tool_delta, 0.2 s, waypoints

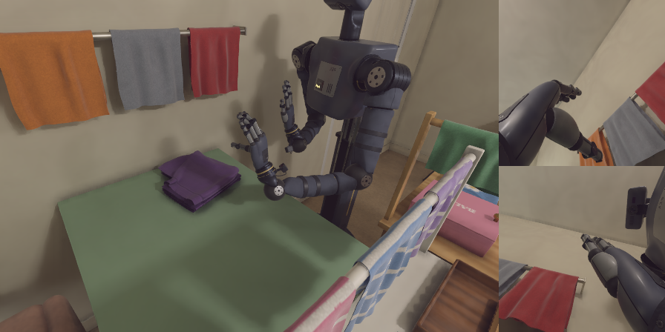R 92 339 1045, -85 -40 33, 34 -92 -21, 30, tips 56 104 74, 27 143 97, 4 153 102, -18 145 97, -40 121 88. L -24 342 768, -80 -30 51, -28 95 13, 96, tips 15 12 123, 21 -106 124, 4 -107 125, -13 -107 121, -28 -105 102. Base. Camera 1441, 1 53 85, 100 -3 0

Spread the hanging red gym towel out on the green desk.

R479491498507489498499t500500500i500500500m500500500r500500500l500502497 L500500500t501500500i500500499m500500500r500500500l499499500
